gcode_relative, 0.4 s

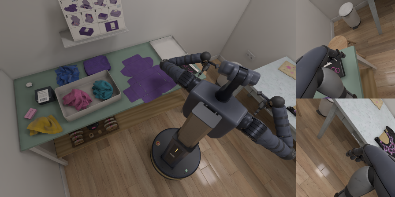R 411 -243 996, -17 0 -98, 98 0 -17, 96, tips 15 -12 123, 21 106 124, 4 106 125, -13 107 122, -28 104 102. L 410 246 996, -17 0 -98, -98 0 17, 96, tips 15 12 123, 21 -106 124, 4 -106 125, -13 -107 122, -28 -104 102. Base. Camera -595 -8 2001, 41 33 -85, 70 -72 6

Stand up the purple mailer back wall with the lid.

T2 G91 G1 X0.0 Y0.4 Z-0.2
M100 (base) 0.0 0.0 13.7
